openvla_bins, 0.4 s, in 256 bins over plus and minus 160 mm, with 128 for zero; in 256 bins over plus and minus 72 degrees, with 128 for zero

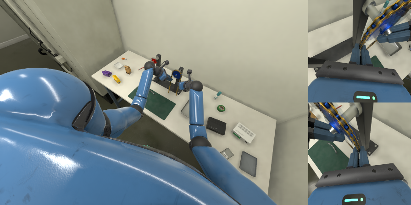R 201 -148 813, -18 -26 95, 97 -21 13, 8. L 132 -191 839, 72 20 66, 24 83 -51, 8. Camera 810, 0 -52 -85

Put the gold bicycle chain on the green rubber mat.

136 129 118 128 128 128 0 120 119 124 128 128 128 0
